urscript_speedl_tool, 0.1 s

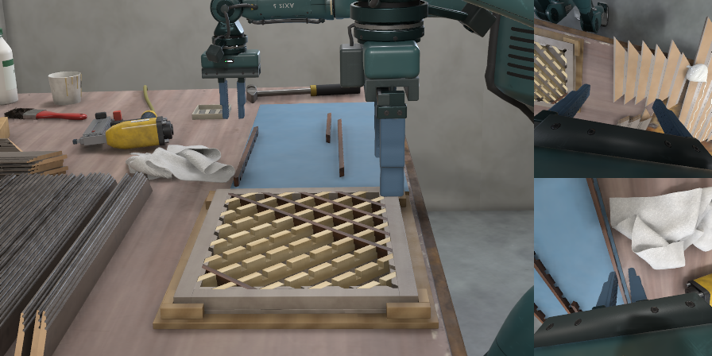R -83 410 1725, 0 100 0, -100 0 9, 20. L 106 250 815, 0 100 1, -8 1 -100, 110. Base. Camera 516, -1 30 95, 100 4 0

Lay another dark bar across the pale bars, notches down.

speedl(in_tool([-0.003, -0.003, 0.062, 0.00, 0.00, 0.00]), a=5) # right
rq_move(208) # right
speedl(in_tool([0.000, 0.000, 0.000, 0.00, 0.00, 0.00]), a=5) # left
rq_move(0) # left
set_base([0.000, 0.000, 0.00])
